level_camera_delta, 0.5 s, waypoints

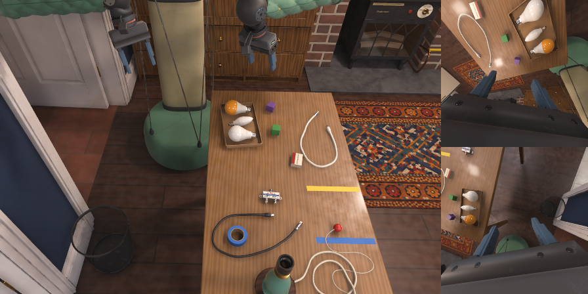R -245 633 880, 23 93 -27, -89 9 -45, 70. L 145 649 921, 25 96 15, -78 11 62, 74. Base. Camera 930, 1 76 65, 100 -1 0

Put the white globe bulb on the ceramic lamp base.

R548646477472462483500 L429607428520562482500
